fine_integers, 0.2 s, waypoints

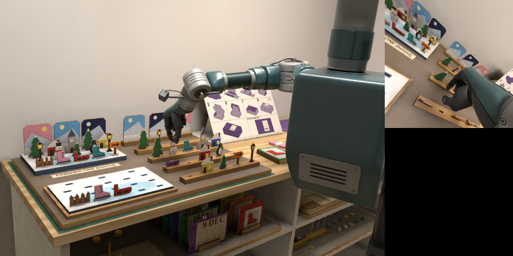R 585 -215 918, -1 -6 -100, 92 -39 1, 7, tips 15 31 124, 15 63 125, 6 44 75, -10 40 66, -21 39 60. Base. Camera -88 752 1280, 51 -82 -27, -84 -54 6
58526,-21549,91804,25843,17116,-669,712,1468,3120,12427,1526,6289,12508,635,4374,7456,-988,3987,6619,-2120,3877,5963,0,0,0

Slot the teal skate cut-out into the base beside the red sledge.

59367,-26859,91529,25733,17207,-776,675,1465,3131,12426,1511,6267,12500,629,4390,7464,-989,4007,6533,-2102,3857,5992,3,2,0
